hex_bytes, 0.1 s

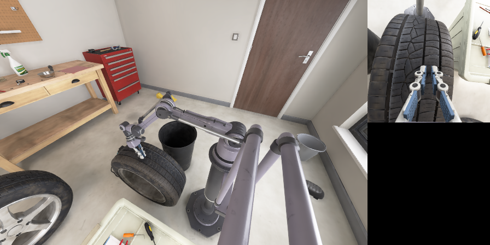R -286 721 503, 33 90 -27, -32 -16 -93, 11. Camera 1396, 0 64 76, 100 0 0

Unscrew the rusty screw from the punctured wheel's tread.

800800800800800800E67
